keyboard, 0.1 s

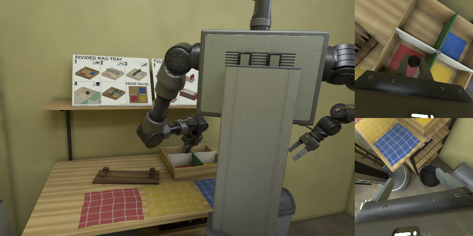R 598 407 1105, -62 76 17, 26 0 96, 110. L 75 480 1297, -28 87 42, 83 0 55, 27. Base. Camera 614, 1 22 98, 100 -4 0

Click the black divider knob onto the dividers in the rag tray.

L> d9 f2 w16 q1 x27
